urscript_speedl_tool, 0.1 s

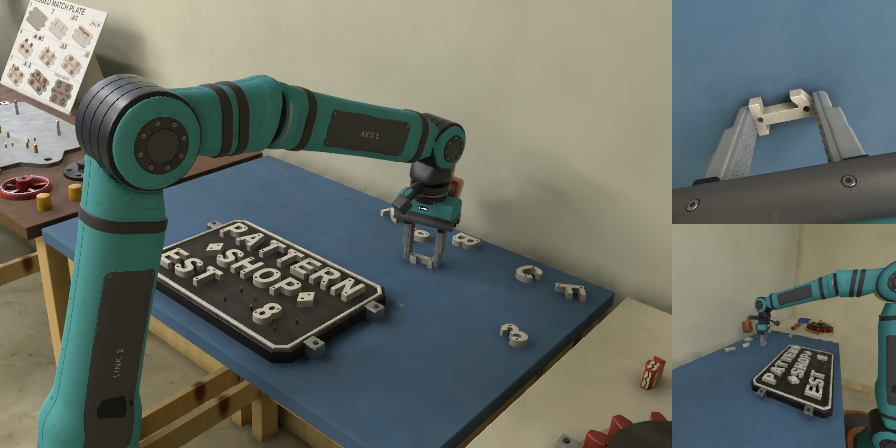R 185 637 1165, 0 100 0, -89 0 46, 47. Camera 652, 2 44 90, 100 -4 0

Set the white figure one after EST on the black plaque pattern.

speedl(in_tool([0.002, -0.001, -0.076, 0.00, 0.00, 0.00]), a=5)
rq_move(170)
